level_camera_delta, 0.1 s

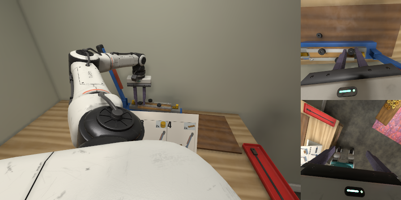R 372 101 -94, 0 100 0, 18 0 -98, 128. L -61 441 674, 0 100 0, -100 0 4, 35. Base. Head 80 32. Camera 561, 0 53 85, 100 0 0

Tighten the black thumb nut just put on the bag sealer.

R500500500 L500500500500443500500 B500500500
